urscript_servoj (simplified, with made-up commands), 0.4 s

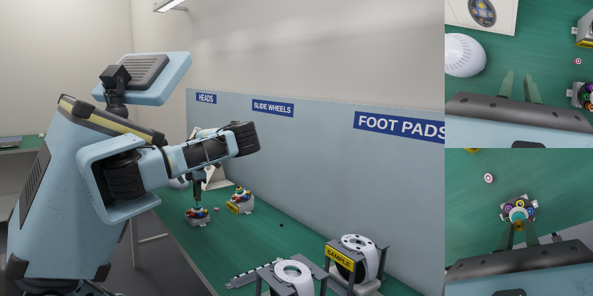R joints 128 11 -107 106 -83 73 107, 405 10 105, 0 0 -100, -25 -97 0, 23. L joints 80 63 -64 136 -131 81 60, 452 247 94, 49 -8 -87, -16 -99 0, 23. Torso joints 409. Base. Camera -130 -927 578, 56 79 -24, 82 -57 1
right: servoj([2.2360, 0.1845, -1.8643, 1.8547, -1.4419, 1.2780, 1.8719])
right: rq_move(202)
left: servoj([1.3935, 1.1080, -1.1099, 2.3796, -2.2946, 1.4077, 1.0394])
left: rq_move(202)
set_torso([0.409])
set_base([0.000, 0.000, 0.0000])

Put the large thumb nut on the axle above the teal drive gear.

right: servoj([2.2198, 0.1805, -1.8785, 1.8538, -1.4633, 1.2652, 1.8783])
right: rq_move(254)
